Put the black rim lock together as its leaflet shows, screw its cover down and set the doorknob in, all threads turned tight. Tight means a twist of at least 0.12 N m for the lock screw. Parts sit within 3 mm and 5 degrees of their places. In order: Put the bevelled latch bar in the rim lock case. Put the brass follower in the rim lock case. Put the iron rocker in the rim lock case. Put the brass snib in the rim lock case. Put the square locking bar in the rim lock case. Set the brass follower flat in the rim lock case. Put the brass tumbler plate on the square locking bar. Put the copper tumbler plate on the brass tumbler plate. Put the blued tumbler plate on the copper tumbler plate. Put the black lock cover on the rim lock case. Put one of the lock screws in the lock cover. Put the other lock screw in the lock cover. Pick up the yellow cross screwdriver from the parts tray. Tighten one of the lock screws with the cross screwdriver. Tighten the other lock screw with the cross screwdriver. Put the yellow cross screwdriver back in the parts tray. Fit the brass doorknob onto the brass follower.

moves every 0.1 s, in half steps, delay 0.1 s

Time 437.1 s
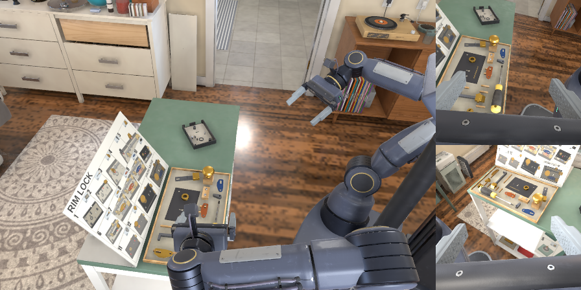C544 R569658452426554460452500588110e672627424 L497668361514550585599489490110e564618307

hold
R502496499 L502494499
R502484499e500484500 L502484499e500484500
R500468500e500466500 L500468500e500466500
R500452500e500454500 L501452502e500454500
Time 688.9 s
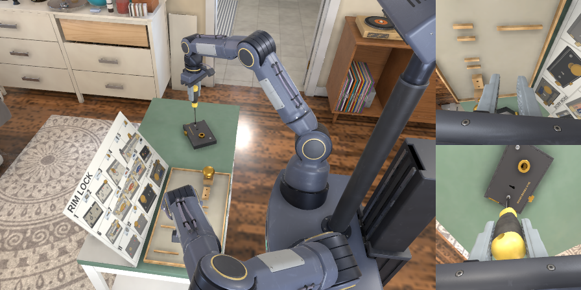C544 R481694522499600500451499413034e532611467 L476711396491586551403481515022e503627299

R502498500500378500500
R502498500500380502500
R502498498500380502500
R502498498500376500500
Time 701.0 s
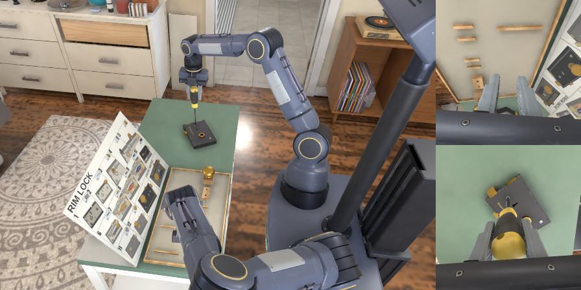C544 R481695522500600499593500464034e538611474 L476711396491586551403481515022e502627299

R502504498500626500500
R502504498500624500500
R502504498500626500500
R502504498500624500500
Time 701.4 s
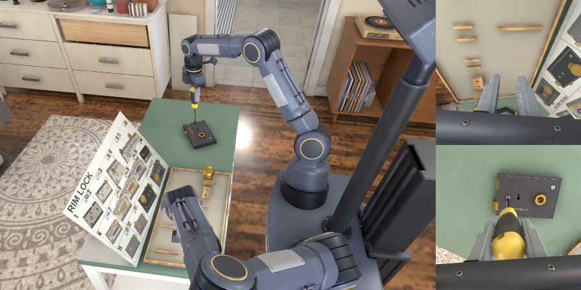C544 R481695522500600499542499409034e536611472 L476711396491586551403481515022e503627299

R502504498500624500500e475504477
R500504498500624500500
R500504498500626500500
R500504498500624500500
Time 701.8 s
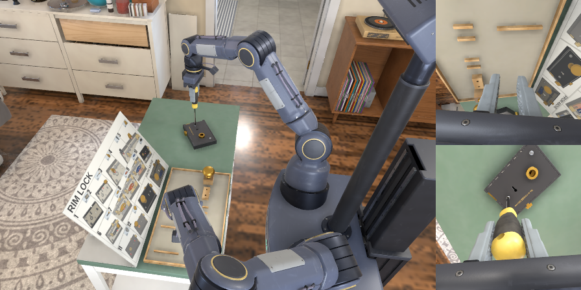C544 R481695522500600500458499409034e532611468 L476711396491586551403481515022e502627299

R502504498500624500500
R502504498500626500500
R502504498500626500500e471512473
R500504500500626500500
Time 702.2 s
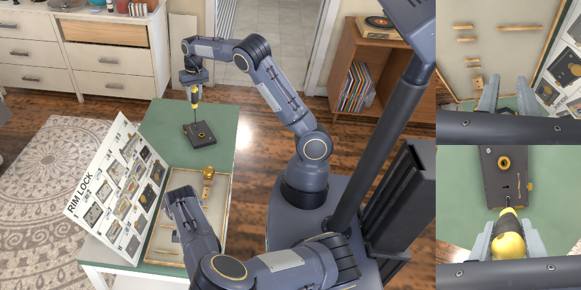C544 R481695522499600500404499473034e528612464 L476711396491586551403481515022e502627299

R500504498500624500500
R500504500502626500500
R502504498502624500500
R502504500500624500500e469524477
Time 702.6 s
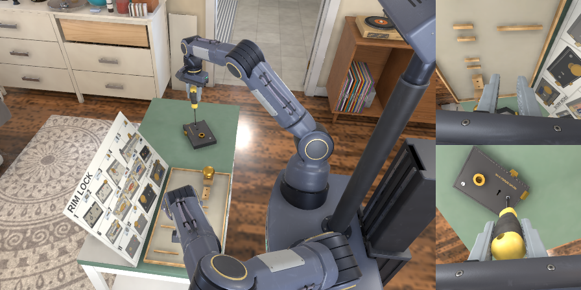C544 R480695522500600500417500556034e523615459 L476711396491586551403481515022e502627299

R502504500500624500500
R502504500500616500500
R502504498502578498500
R502504498500534500500
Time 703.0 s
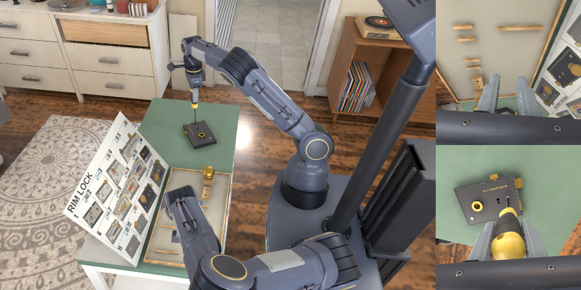C544 R480695522500600500487500599034e517619455 L476711396491586551403481515022e503627299

R502504500500508500500
hold
hold
R502498500500494500500
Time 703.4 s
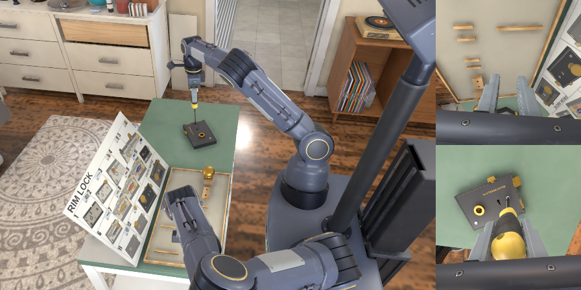C544 R480695522500600500490500599034e517619455 L476711396491586551403481515022e503627299

R502494498500482500500
R502492498500444500500
R502492498500404500500
R504496500500384500500
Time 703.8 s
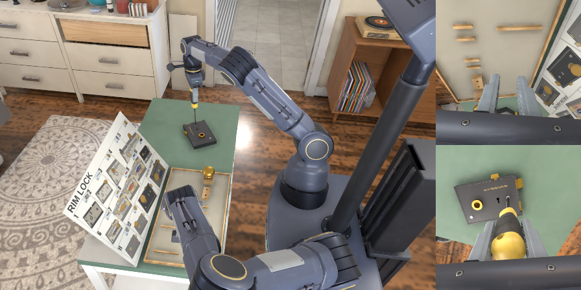C544 R480694522500600500463500593034e518618455 L476711396491586551403481515022e503627299

R502498500500380502500e518486516
R502498498500380500500
R502496498500378500500
R502498498500378500500
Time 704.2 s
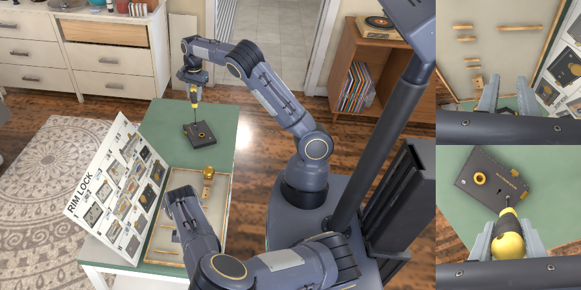C544 R480694522500600500406500534034e523615459 L476711396491586551403481515022e503627299

R504496500500376502500
R502498498500380500500
R502498500500378500500
R502498498500378500500e516498518
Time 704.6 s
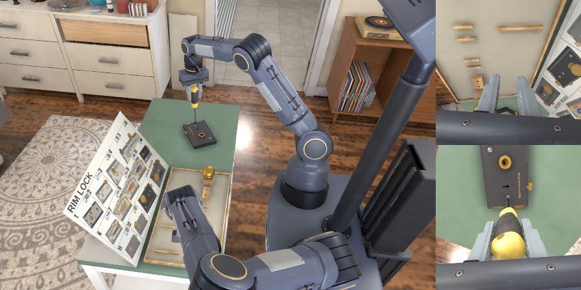C544 R480694522499600500413500450034e528612463 L476711396491586551403481515022e502627299

R504496500500378500500
R504498498500378500500
R502498500500380500500
R502498498500378500500
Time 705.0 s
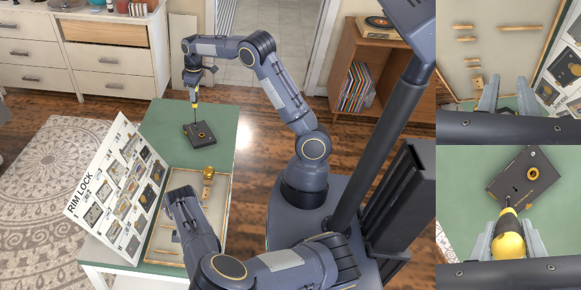C544 R481694522500600500482499402034e532611468 L476711396491586551403481515022e503627299

R502496498500378502500
R502496498500378502500
R502498500500378500500e508504515
R502498500500376500500
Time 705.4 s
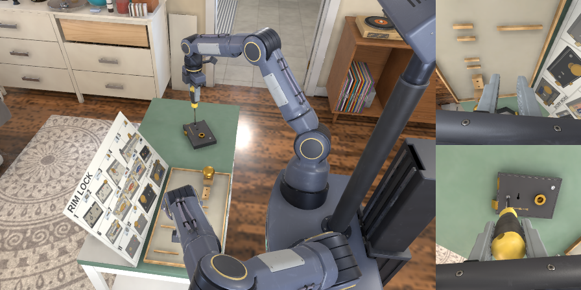C544 R481694522500600499563500423034e536611472 L476711396491586551403481515022e503627299

R502498498500380500500
R502498498500376500500
R502498500500388500500
R502504500500430502500
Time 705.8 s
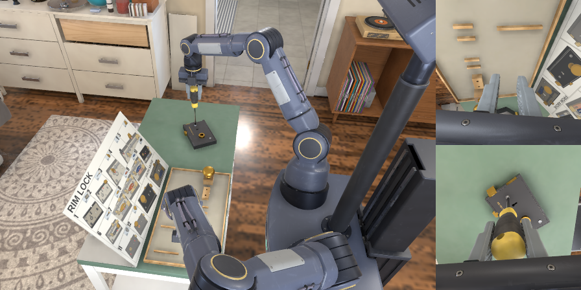C544 R481694522501600499600499498034e539611475 L476711396491586551403481515022e503627299

R502508498500488502500
R502506498500548500500
R502504498500590500500
R502504498500612500500
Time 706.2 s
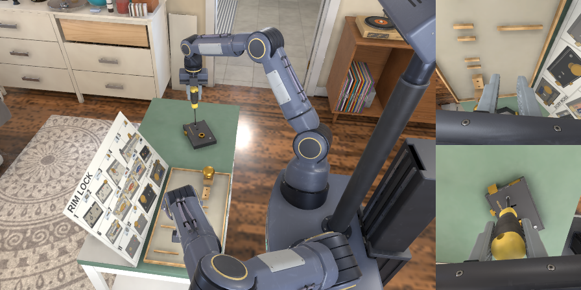C544 R481695522500600500600500496034e539611476 L476711396491586551403481515022e503627299

R502504498500620500500e477502478
R502504498500620500500
R502506498500620500500
R502506498500618500500
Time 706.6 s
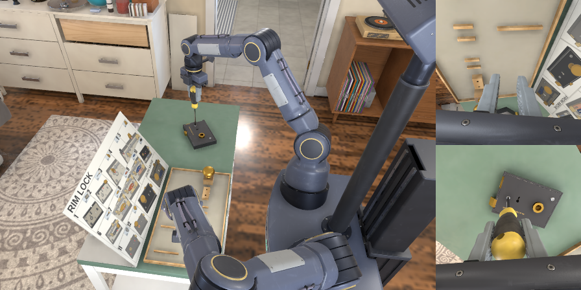C544 R481695522500600499565500424034e536611473 L476711396491586551403481515022e502627299

R502506498500620500500
R500506498500620500500
R500506498500620500500
R500506498500618500500e473506477
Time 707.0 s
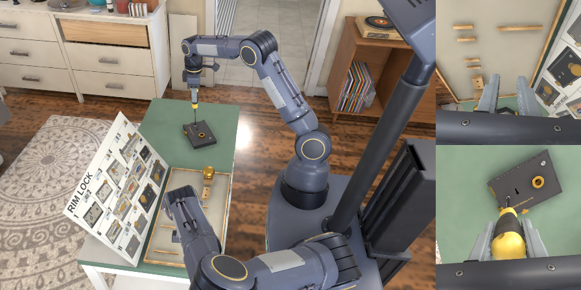C544 R481695522500600499488499401034e533611469 L476711396491586551403481515022e503627299

R500506498500618500500
R500506498500620500500
R502506498502618500500
R502506498502618500500
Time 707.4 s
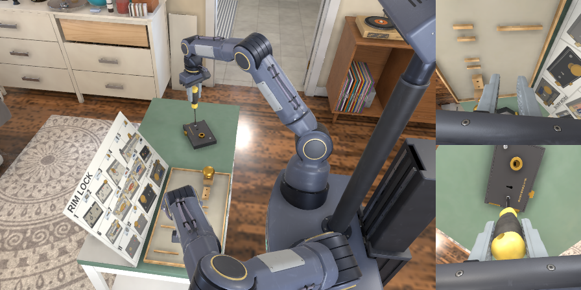C544 R481695522500600500419499441034e529612465 L476711396491586551403481515022e502627299

R502506500500618500500
R502506500500618500500e471518477
R500508500500618500500
R500508498502620500500
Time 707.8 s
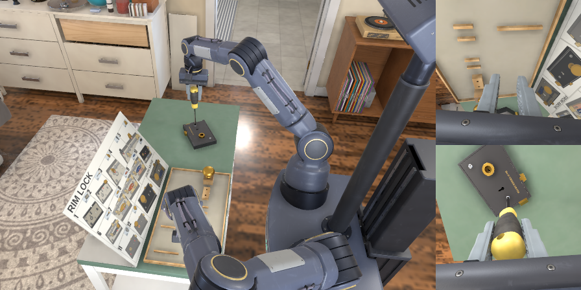C544 R481695522499600500402499519034e525614461 L476711396491586551403481515022e502627299

R502508498502620500500
R502508500500618500500
R502508500500610500500
R502508500500572500500e476520487
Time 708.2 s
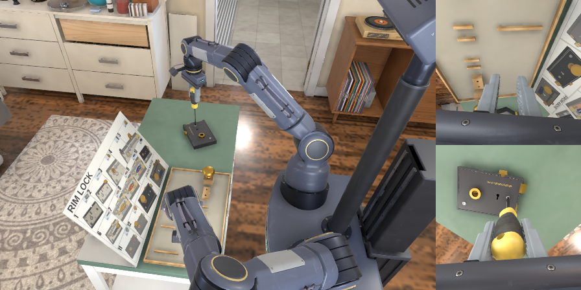C544 R480695522500600500455500589034e519617456 L476711396491586551403481515022e503627299

R502508500500532500500e483514490
Re492508497
hold
R502508498500510500500
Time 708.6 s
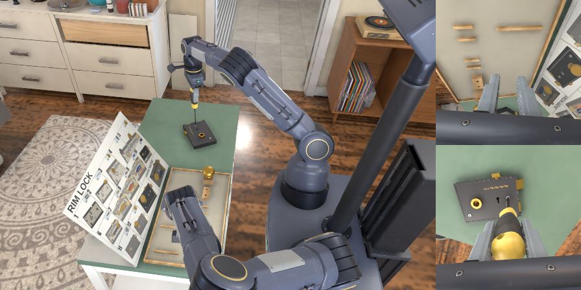C544 R480695522500600500467500594034e518619455 L476711396491586551403481515022e502627299

R502508498500548500500
R502508500500582500500
R502508500500568500500
R502508500500530498500
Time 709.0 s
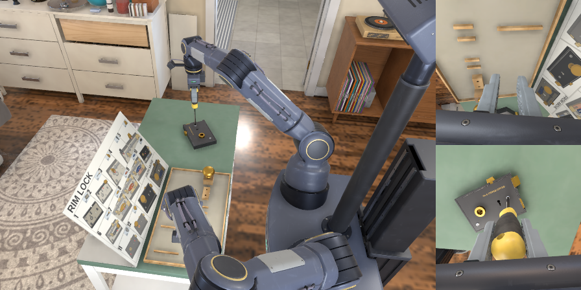C544 R481695522500600500501500600034e516620454 L476711396491586551403481515022e502627299

hold
hold
R504494500500498500500
R503480494500492500500
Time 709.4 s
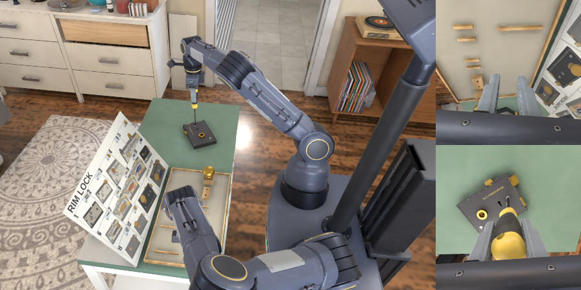C544 R480695522500600500507500600034e516620454 L476711396491586551403481515022e502627299

R502468468496486502500
R503466433491480505500
R502478397487472508500
R504488373483466510500e540446441
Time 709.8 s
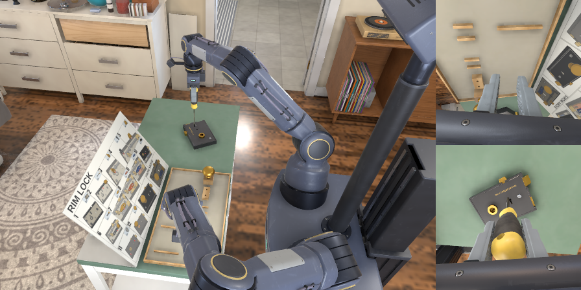C544 R481690514498600496495504600034e519615451 L476711396491586551403481515022e503627299

R502494359481464514500e548446442
R504498361481464514500e553450452
R504500359482464516500e556454460
R502502361484466516500
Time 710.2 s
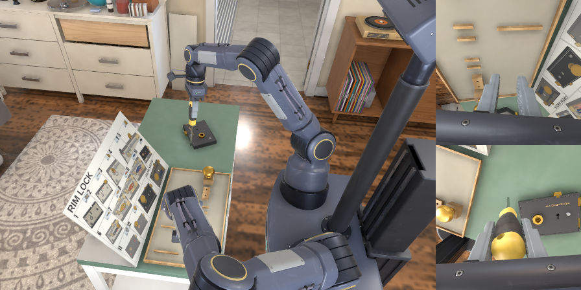C544 R481690485491598483469514594034e529604439 L476711396491586551403481515022e503627299

R502504359484466518500
R502506359484466518500
R504508361484466520500
R502508361486468522500
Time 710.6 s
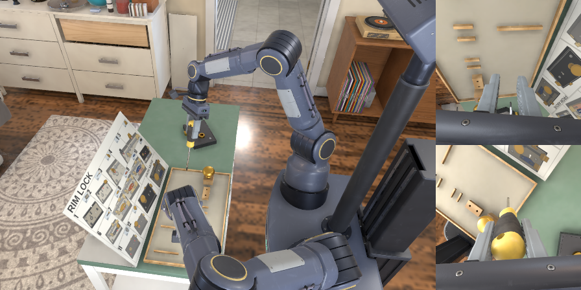C544 R481691457485594469445518582034e541596433 L476711396491586551403481515022e502627299

R502508359487468524500
R502510361487470524500e525490489
R502512361489470523500
R501514367490474521500
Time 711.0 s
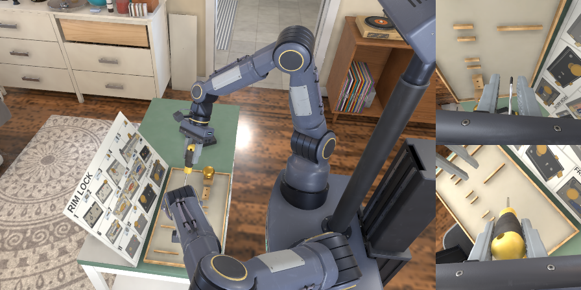C544 R481694427478587457426514566034e549592431 L476711396491586551403481515022e502627299

R498512390492482515500
R497510416495490509500
R496506444
R496502466498498502500 L502498500500500500478
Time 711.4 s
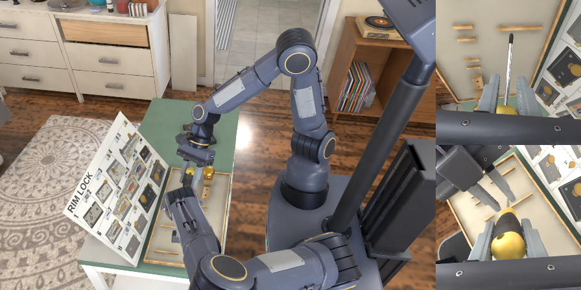C544 R480696406476583451418509556034e550592428 L476711396491586551403481515022e502627299

hold
R500498496
hold
hold
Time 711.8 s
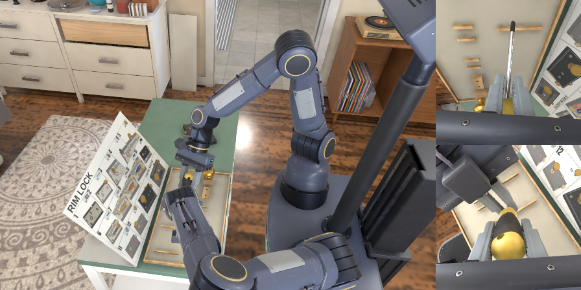C544 R479696403476583450417509555034e549592426 L476711396491586551403481515006e503627299

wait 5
R502498502 L504500502
hold
R502498502
R502498502
hold
R502498502500500500513
hold
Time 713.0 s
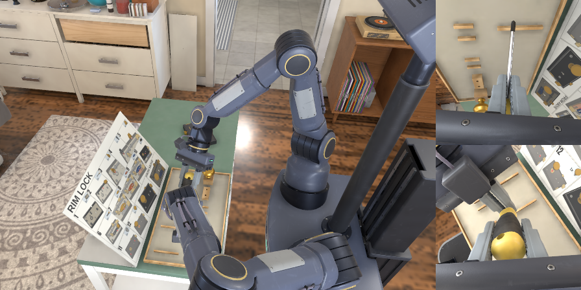C544 R480697403476583450417509555034e549592426 L476711396491586551403481514005e502627299

hold
hold
R504496502
R507486507
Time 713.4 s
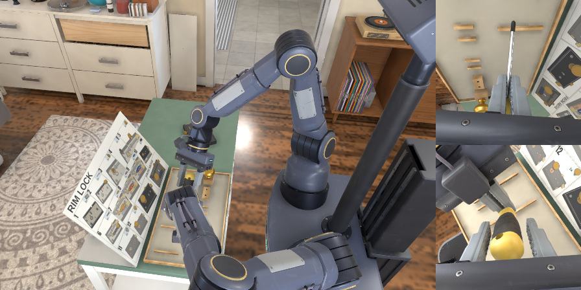C544 R479696404476583450417509555047e549592426 L476711396491586551403481515005e502627299

R512470517
R517448530
R523434544500504500500
R529438565506518495500e569482526 L502498502
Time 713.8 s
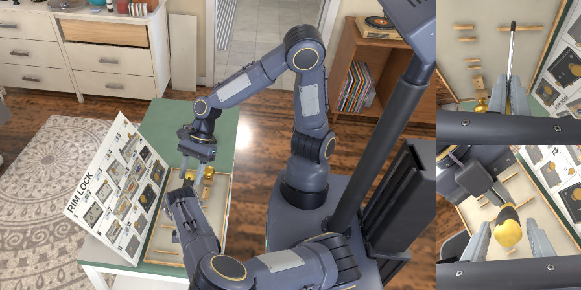C544 R482689408476583450417509556047e555590429 L476711396491586551403481515005e502627299

R535456583511536489512 L502496502500498500500
R536504591514560484500 L506492501501488494500
R535548593518580484500 L510486501502474484500
R532580589519588486500 L518486502503456472500
